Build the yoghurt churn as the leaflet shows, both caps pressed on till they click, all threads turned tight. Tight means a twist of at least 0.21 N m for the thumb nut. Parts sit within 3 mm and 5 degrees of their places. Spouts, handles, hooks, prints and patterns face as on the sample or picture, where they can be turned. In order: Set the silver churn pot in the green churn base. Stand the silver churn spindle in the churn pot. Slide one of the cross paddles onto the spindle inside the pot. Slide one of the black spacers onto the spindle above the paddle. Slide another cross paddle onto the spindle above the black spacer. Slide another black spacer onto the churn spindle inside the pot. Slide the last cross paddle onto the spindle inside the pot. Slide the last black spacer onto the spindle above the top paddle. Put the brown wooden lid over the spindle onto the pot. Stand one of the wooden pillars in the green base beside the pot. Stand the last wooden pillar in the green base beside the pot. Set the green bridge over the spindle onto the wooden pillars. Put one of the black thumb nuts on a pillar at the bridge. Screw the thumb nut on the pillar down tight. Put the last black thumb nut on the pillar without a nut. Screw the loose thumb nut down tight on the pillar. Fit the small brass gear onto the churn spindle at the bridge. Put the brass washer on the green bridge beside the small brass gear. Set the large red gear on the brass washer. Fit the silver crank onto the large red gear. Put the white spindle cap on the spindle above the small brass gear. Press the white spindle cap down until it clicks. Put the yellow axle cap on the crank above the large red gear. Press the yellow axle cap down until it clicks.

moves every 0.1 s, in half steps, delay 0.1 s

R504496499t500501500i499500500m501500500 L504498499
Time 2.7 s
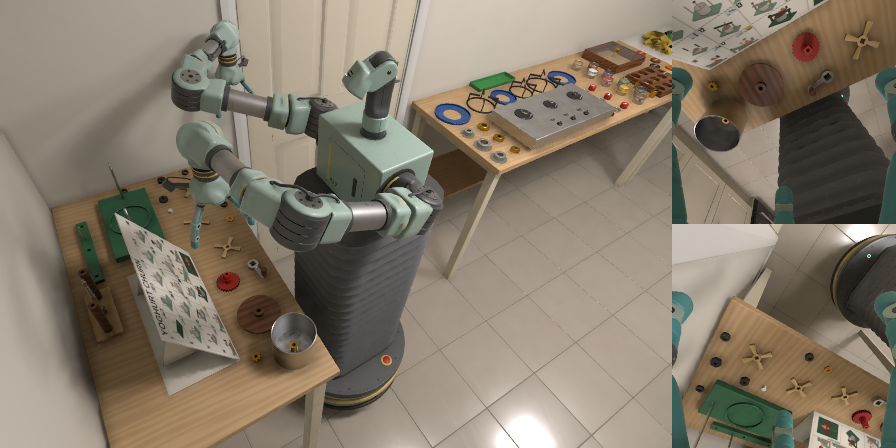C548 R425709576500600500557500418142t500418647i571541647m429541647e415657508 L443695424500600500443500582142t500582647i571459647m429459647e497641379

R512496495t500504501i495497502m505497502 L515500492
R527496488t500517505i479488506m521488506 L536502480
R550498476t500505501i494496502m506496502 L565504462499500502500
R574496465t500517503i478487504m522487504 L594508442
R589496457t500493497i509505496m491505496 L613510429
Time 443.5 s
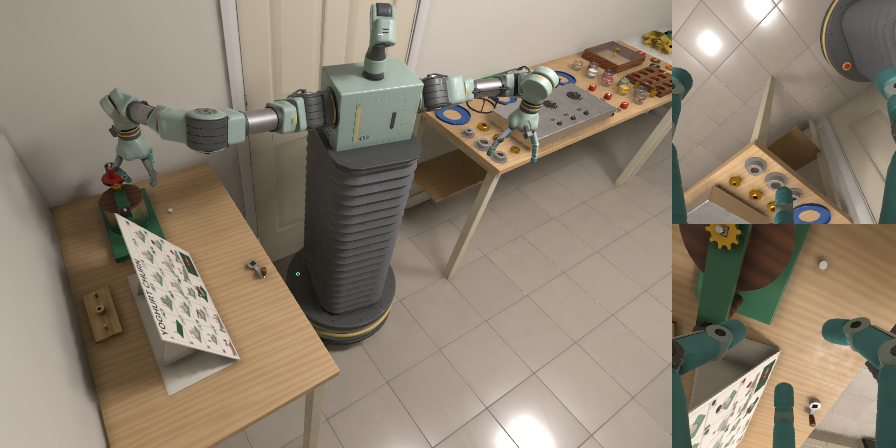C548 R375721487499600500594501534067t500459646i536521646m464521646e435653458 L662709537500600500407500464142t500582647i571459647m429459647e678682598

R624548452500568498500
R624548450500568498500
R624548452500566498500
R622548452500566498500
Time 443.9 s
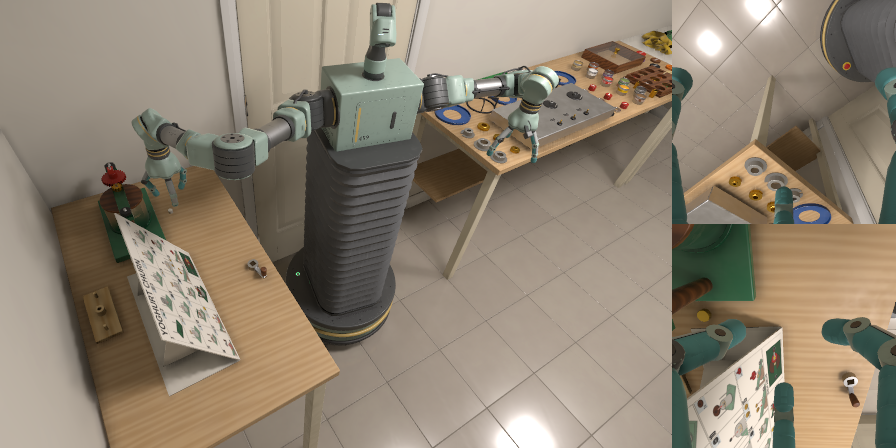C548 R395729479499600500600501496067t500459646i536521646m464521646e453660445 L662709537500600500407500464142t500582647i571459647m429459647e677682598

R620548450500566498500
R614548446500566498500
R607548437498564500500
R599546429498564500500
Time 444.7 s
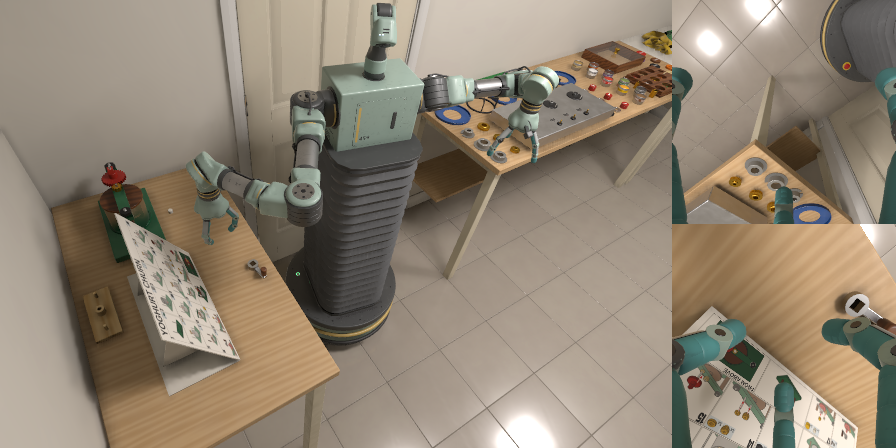C548 R431745458499600501572501431067t500459646i536521646m464521646e494686435 L663709537500600500407500464142t500582647i571459647m429459647e677682598

R608542479498558498500
R603538491498552500500
R588532498500540500500
R566524503500526500500
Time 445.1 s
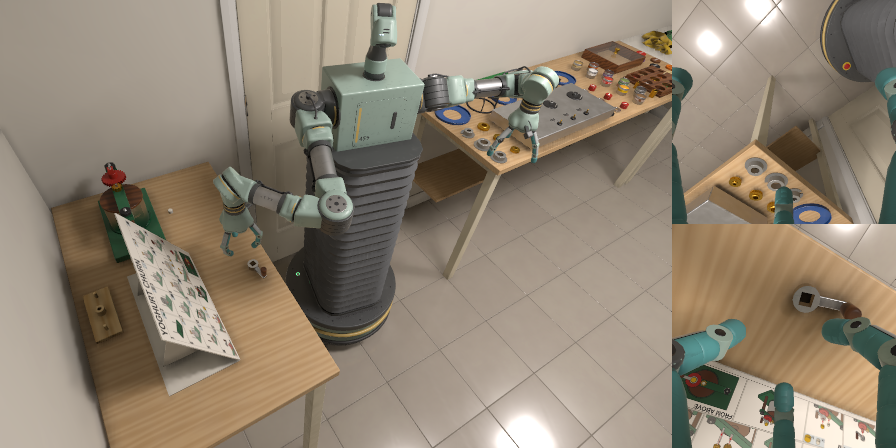C548 R448752454499600500546500411067t500459646i536521646m464521646e514697440 L663709537500600500407500464142t500582647i571459647m429459647e677682598

R538514503500514498500
hold
hold
hold
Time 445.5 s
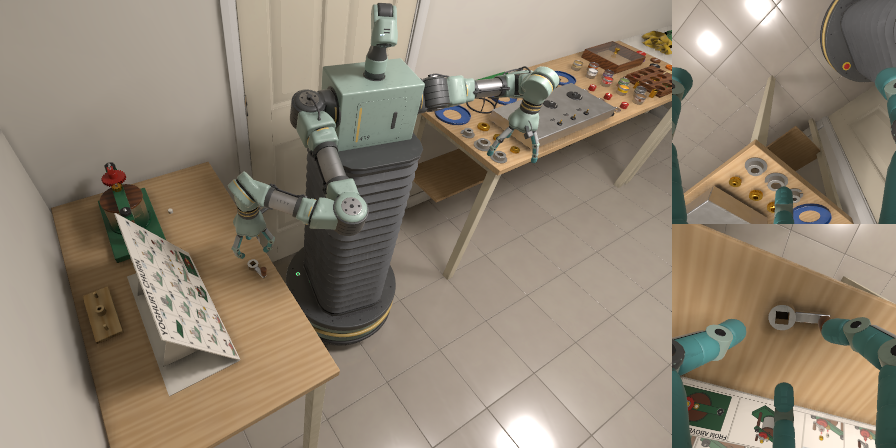C548 R455755454500600500538500408067t500459646i536521646m464521646e524703444 L663709537500600500407500464142t500582647i571459647m429459647e677682598

hold
hold
hold
hold
R496500500
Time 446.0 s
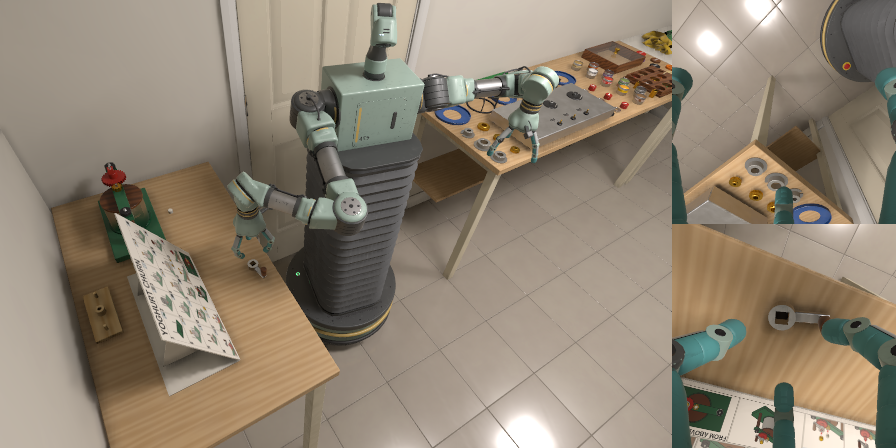C548 R455755454500600500538500408067t500459646i536521646m464521646e524702444 L663709537500600499407500465142t500582647i571459647m429459647e677682598

R494500500
hold
hold
hold
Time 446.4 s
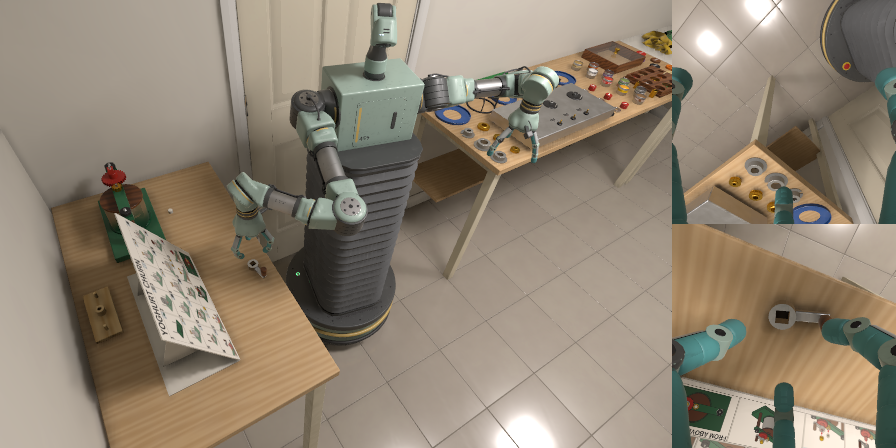C548 R455755454500600500538500408067t500459646i536521646m464521646e523703444 L663709537500600500407500464142t500582647i571459647m429459647e677682598

R496524502500498500500t500501500i499499500m501499500
R494550502t500504500i496498500m504498500
R494582502
R494594502t500504500i496498500m504498500
R496588502t500504500i496498500m504498500
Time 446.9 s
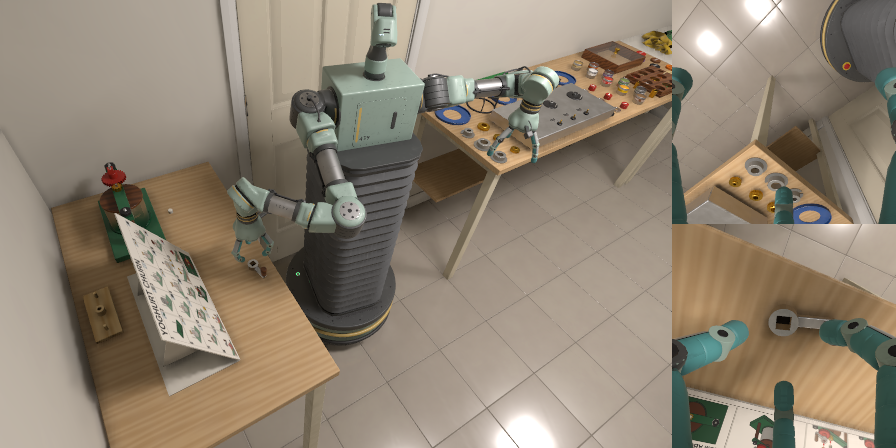C548 R455761454500600500539500408061t500461646i534519647m467519647e523709446 L663709537500600499407500464142t500582647i571459647m429459647e677682598

R498572502t500504500i496497500m504498500
R498548502t500504500i496497500m504498500
R498530502498498500500t500504500i496498500m504497500
R498514502t500504500i496498500m504497500
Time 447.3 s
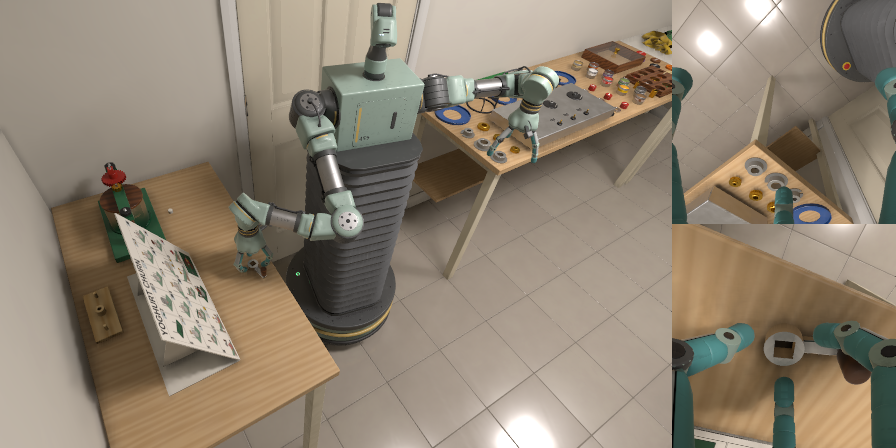C548 R454774454500600501539501408052t500466646i529517646m471517646e523722452 L663709537500600499407500465142t500582647i571459647m429459647e677682598

Rt500504500i496498500m504497500
Rt500504500i496498500m504498500
Rt500504500i496498500m504498500
Rt500504500i496498500m504498500
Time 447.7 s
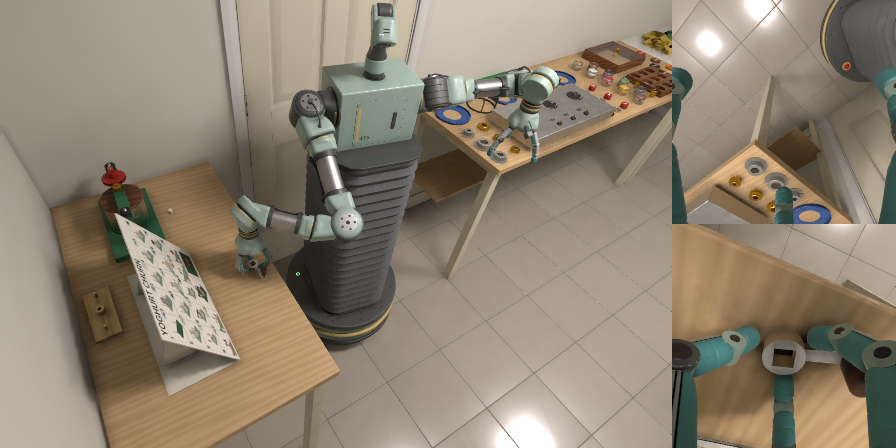C548 R454776454500600500540500408042t500471646i525514646m475514646e523724453 L663709537500600500407500464142t500582647i571459647m429459647e677682598

Rt500504500i496498500m504498500
Rt500504500i496497500m504498500
Rt500504500i496497500m504498500
Rt500504501i500499500m502499500
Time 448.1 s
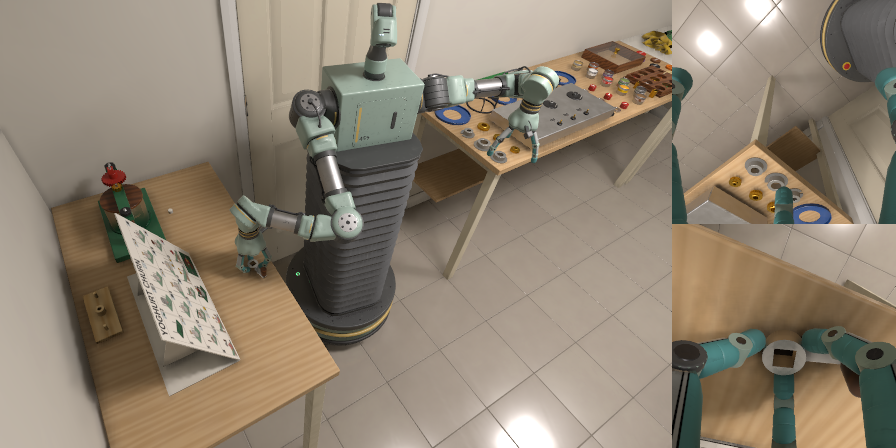C548 R454776454500600500540500408033t500475646i521512647m479512647e523724453 L663709537500600500407500464142t500582647i571459647m429459647e677682598

Rt500502499i495497498m505497498
Rt500508496i487493494m513493494
Rt500514493i480489489m520488489
R496488502500498500500t500515493i480489489m520488489
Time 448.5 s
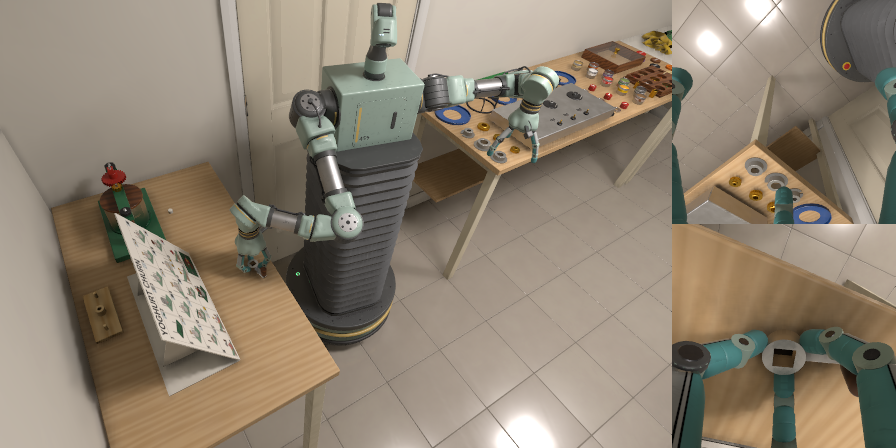C548 R454776454500600500540500408029t500477646i520511646m481511646e523724453 L663709537500600500407500464142t500582647i571459647m429459647e677682598

R496470502500492500500m519489489
R484448501500480500500
R466436500500462498500
R438430502500446498500
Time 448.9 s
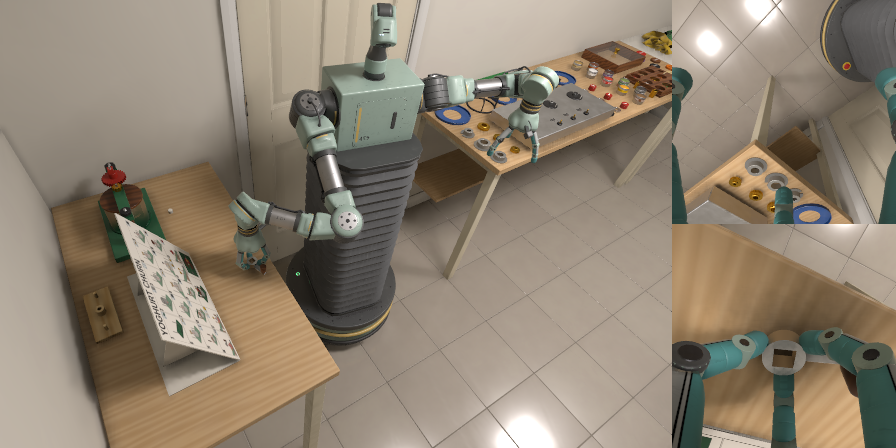C548 R453771454499600500546500411028t500478646i519511646m481511646e523721451 L663709537500600500407500465142t500582647i571459647m429459647e677682598

R411434506500432498500
R391438511500426500500
R383440516500422500500
R378440522500422500500
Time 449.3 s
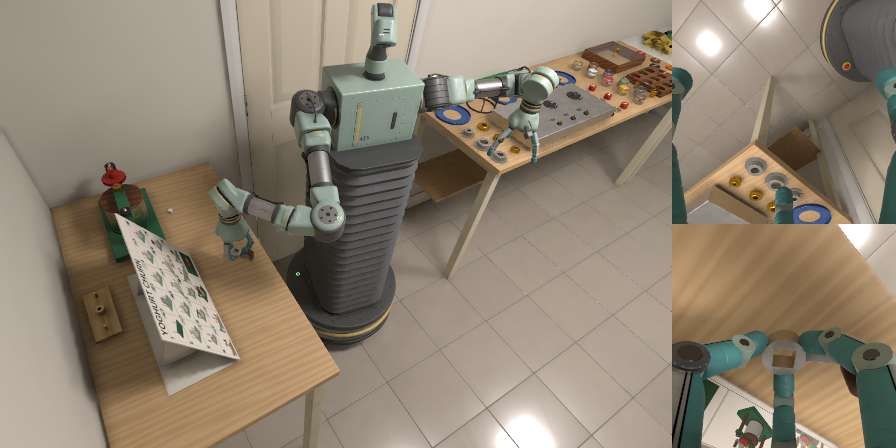C548 R440761454500600500574500433028t500478646i519511646m481511646e510707441 L663709537500600500407500464142t500582647i571459647m429459647e677682598

R380440528500422500500
R381440534500422500500
R383442538500420500500
R383440542500420500500
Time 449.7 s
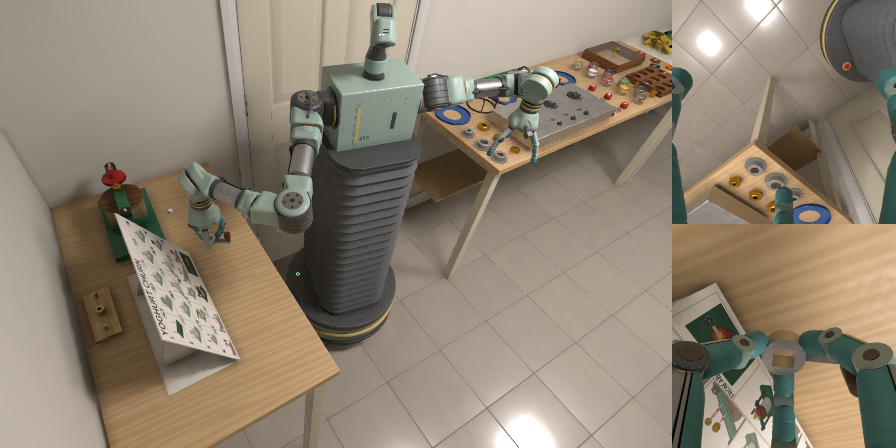C548 R420752459501600500596500471028t500478646i519511646m481511646e488694436 L663709537500600499407500464142t500582647i571459647m429459647e677682598

R385442546500420502500
R386440550498420502500
R388440554498420502500
R390440559500420500500
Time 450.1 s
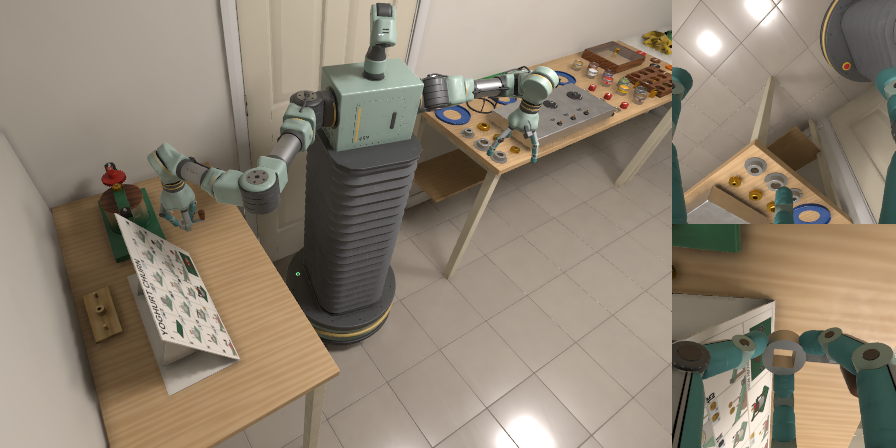C548 R402742466500600500599500516028t500478646i519511646m481511646e468680438 L662709537500600500407500464142t500582647i571459647m429459647e677682598

R392440561500422500500
R397440565500422500500
R405442568500424502500
R417444574500426502500
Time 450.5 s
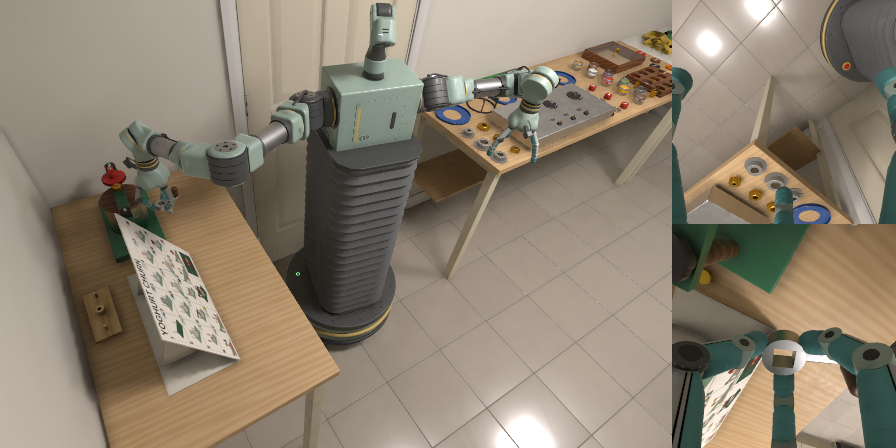C548 R384733476501600500582499557028t500478646i519511646m481511646e449667446 L662709537500600500407500464142t500582647i571459647m429459647e677682598

R428444581500426502500
R430444583500426500500
R425444577500426500500
R411444566500426500500
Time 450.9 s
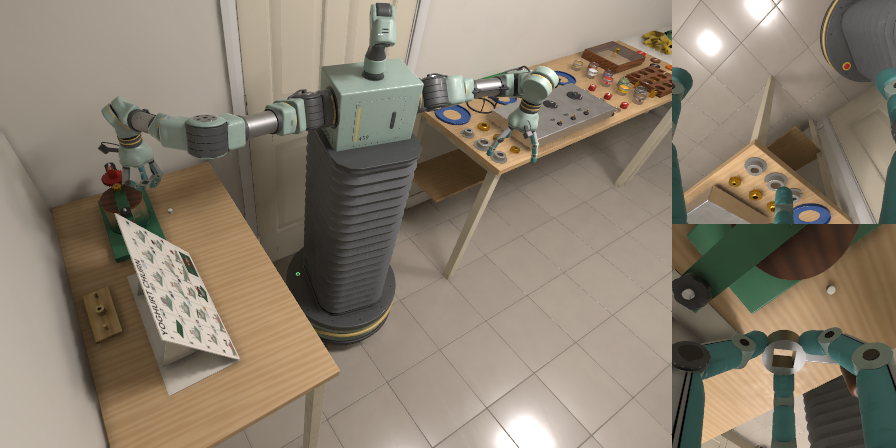C548 R372724488500600500552500586028t500478646i519511646m481511646e435657457 L662709537500600500407500464142t500582647i571459647m429459647e677682598

R400444557500426502500
R394450551500426502500
R399462547500432502500
R413478542500442500500
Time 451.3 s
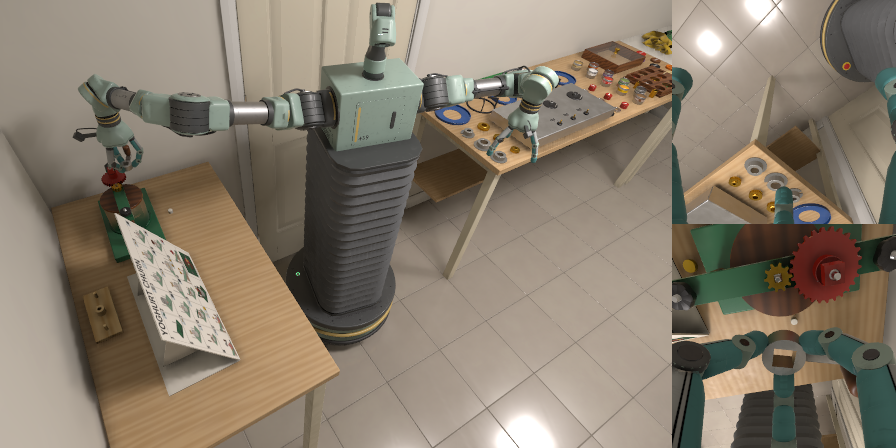C548 R355716497500600500512500599028t500478646i519511646m481511646e423652472 L662709537500600500407500464142t500582647i571459647m429459647e678682598

R429492535500458500500
R450498525500474500500
R473500514500488502500
R490498505
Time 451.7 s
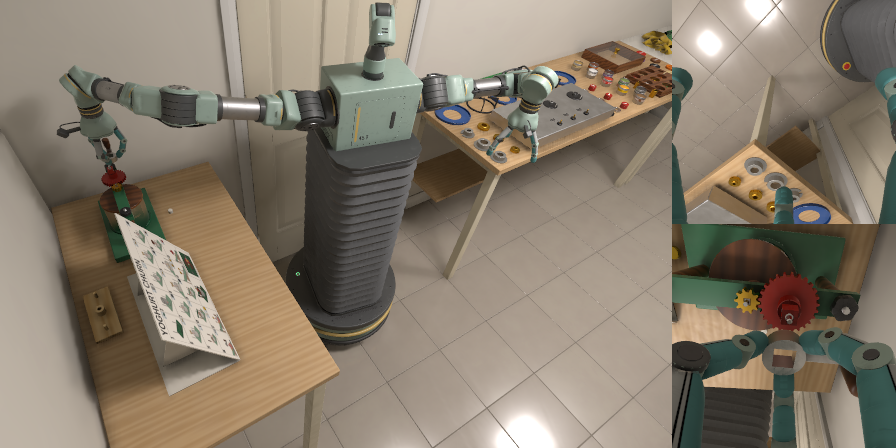C548 R344715503501600500489500599028t500478646i519511646m481511646e412655486 L662709537500600500407500464142t500582647i571459647m429459647e678682598

hold
hold
hold
hold
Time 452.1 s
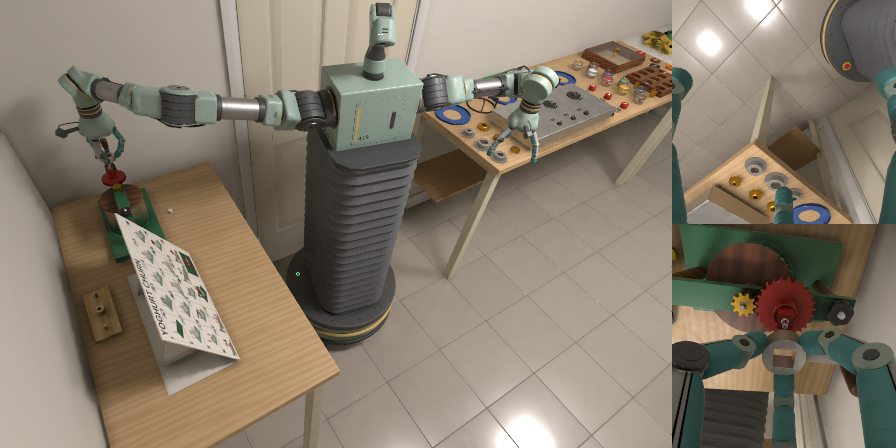C548 R343715503500600500488500599028t500478646i519511646m481511646e411656487 L662709537500600500407500464142t500582647i571459647m429459647e678682598

hold
R502496504
R504496506
hold
hold
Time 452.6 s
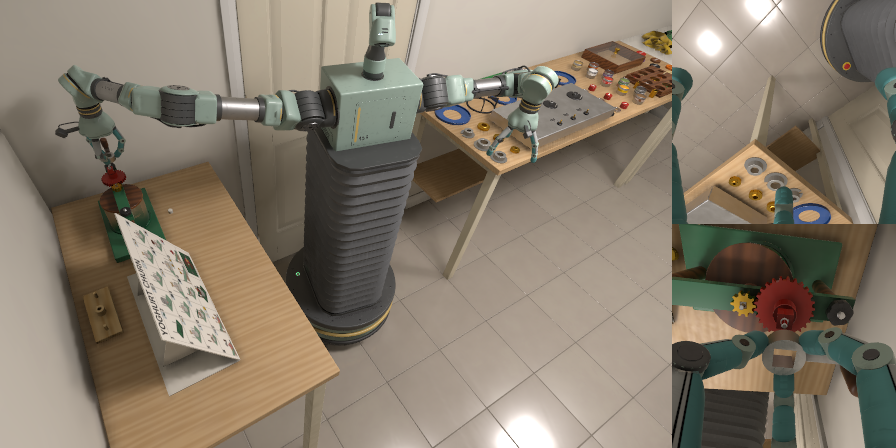C548 R343715503500600500488500599028t500478646i519511646m481511646e412656487 L662709537500600500407500464142t500582647i571459647m429459647e678682598

hold
hold
R490512497500498500500
R483526491500496500500
R483526491
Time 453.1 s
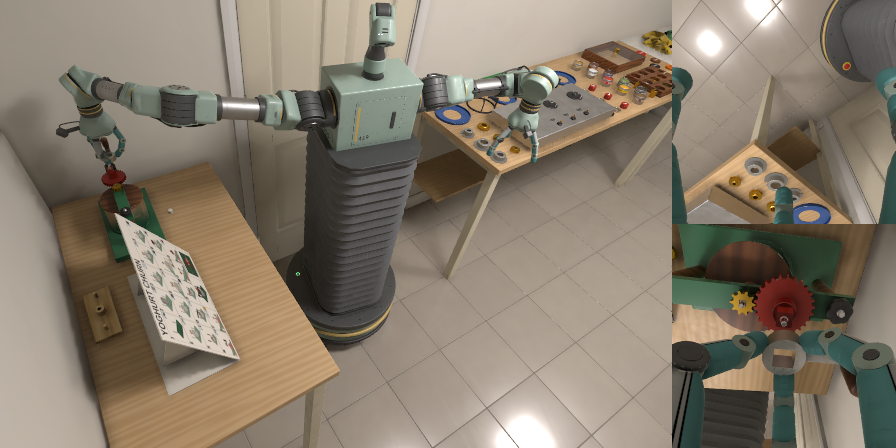C548 R343715503500600500488500599028t500478646i519511646m481511646e412656487 L662709537500600500407500464142t500582647i571459647m429459647e678682598

hold
R498502500
hold
hold
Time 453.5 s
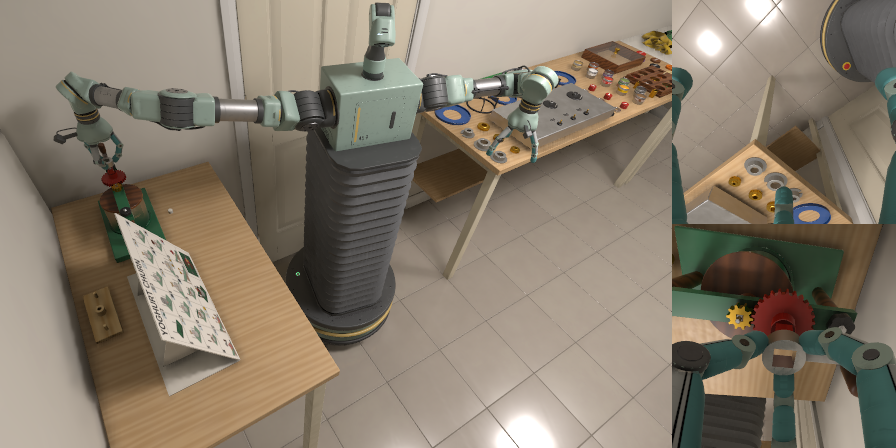C548 R341719502500600500486500599028t500478646i519511646m481511646e410659489 L662709537500600500407500464142t500582647i571459647m429459647e678682598

hold
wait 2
R500498504
R500500502
R500504502
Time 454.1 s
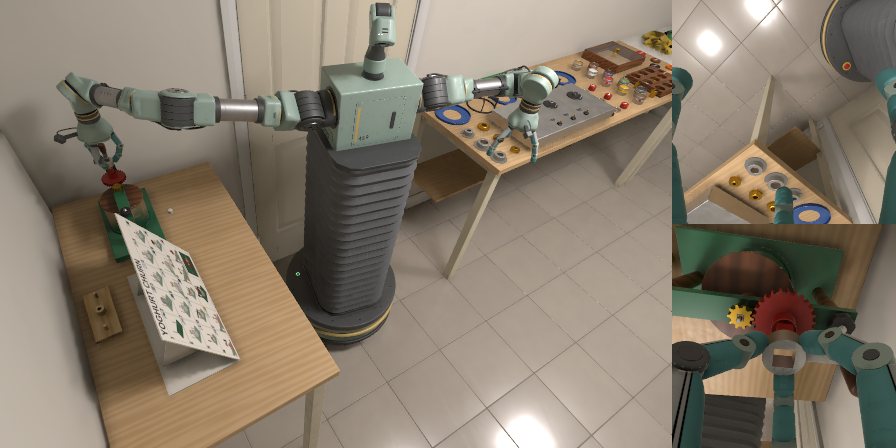C548 R341719501500600500486500599028t500478646i519511646m481511646e410659488 L662709537500600500407500464142t500582647i571459647m429459647e678682598

R502508502
R502510504
R502510504
R500510504
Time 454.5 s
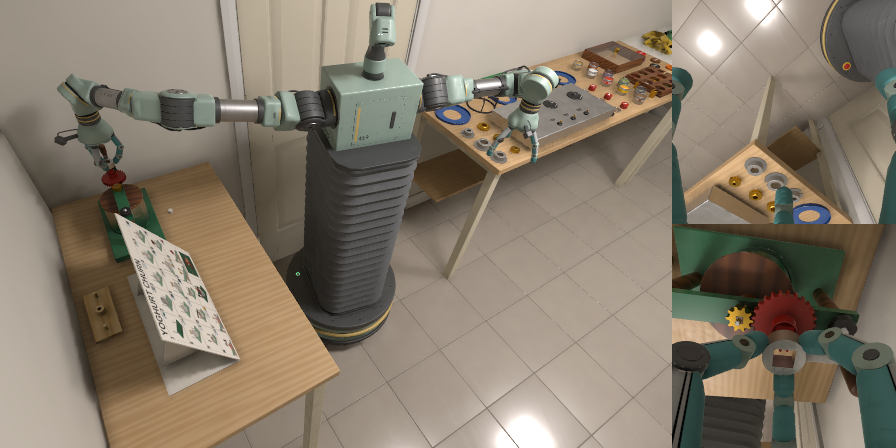C548 R341720501500600500486500599028t500478646i519511646m481511646e410660488 L662709537500600500407500464142t500582647i571459647m429459647e678682598

R500512504
R502512502
R502512502
R502512502
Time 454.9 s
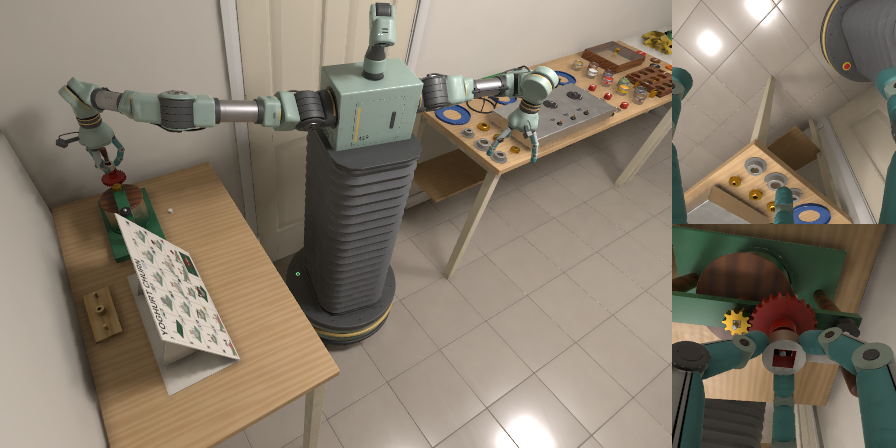C548 R341723502500600500486500599028t500478646i519511646m481511646e410661488 L662709537500600500407500465142t500582647i571459647m429459647e678682598

R500512502
R502512504
R502512504
R502508504
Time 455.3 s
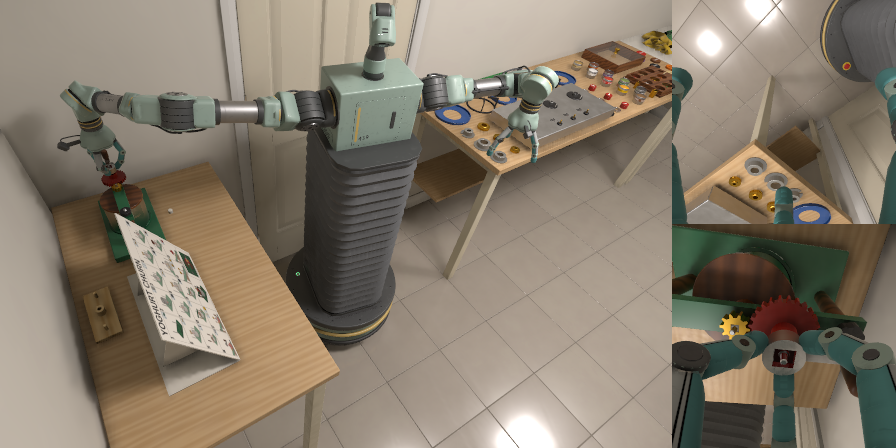C548 R341725501500600500486500599028t500478646i519511646m481511646e410662488 L662709537500600500407500464142t500582647i571459647m429459647e678682598

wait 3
Ri482489490m518490490
R500500502t500507497i491495496m509495496
Rt500499500i500500501m500500501
Rt500498500i501501500m499501500
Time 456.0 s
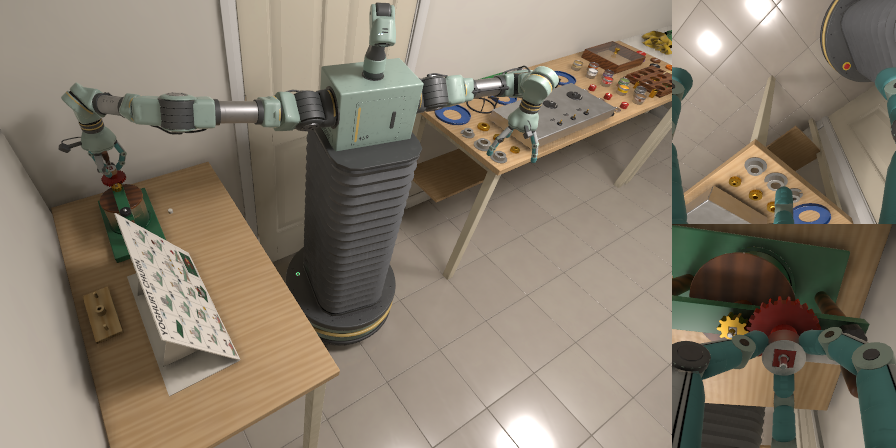C548 R341727501500600500486500599029t500477646i519511646m481511646e410662488 L662709537500600500407500464142t500582647i571459647m429459647e678682598

Rt500497500i502501500m498501500
Rt500496500i503502499m497502499
hold
Rt500499500i502501500
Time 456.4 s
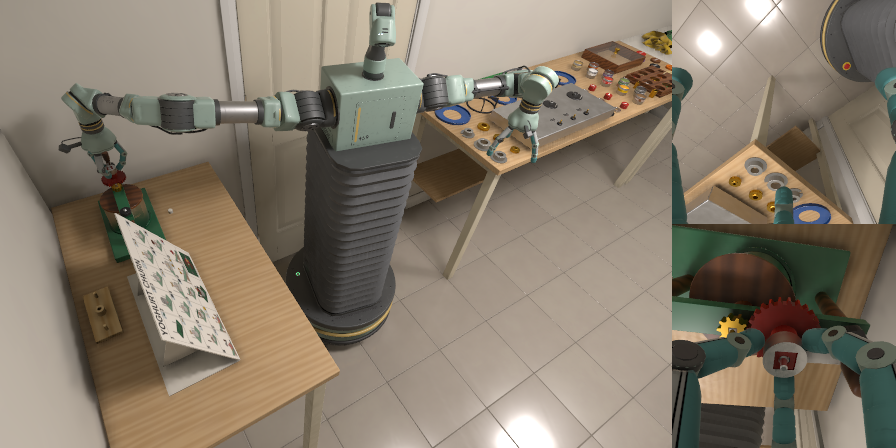C548 R341727501500600500486500599035t500473646i522513646m479513646e410662488 L662709537500600500407500464142t500582647i571459647m429459647e678682598

Rt500499500i503501500m497502500
hold
Rt500498501i502501501
R502486504
R500472504m499500501
